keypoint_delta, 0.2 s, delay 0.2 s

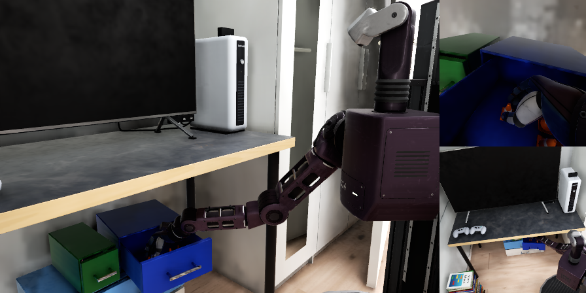R -235 583 967, -44 85 -30, -56 0 83, 23, tips 13 22 105, 18 57 106, 3 57 106, -10 57 103, -24 59 92. Camera 933, 0 21 98, 100 0 0

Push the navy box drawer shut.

R522429439480505534498501534t500500500i500500500m500501500r500499500l500500500
